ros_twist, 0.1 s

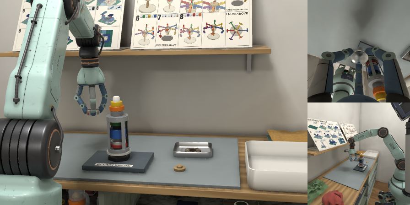R 507 122 168, 0 0 -100, -1 -100 0, 36, tips 0 -24 146, 23 14 146, -23 14 146. Base. Camera -663 -463 450, 94 29 -20, 29 -96 -3

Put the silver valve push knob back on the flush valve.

twist: {linear: {x: -0.056, y: -0.096, z: 0.192}, angular: {x: 0.00, y: 0.00, z: 0.00}}
gripper: {position: 0.021}
thumb: {thumb_x: 0.000, thumb_y: 0.000, thumb_z: 0.000}
index: {index_x: 0.000, index_y: 0.000, index_z: 0.000}
middle: {middle_x: 0.000, middle_y: 0.000, middle_z: 0.000}
cmd_vel: {linear: {x: 0.000, y: 0.000}, angular: {z: 0.00}}
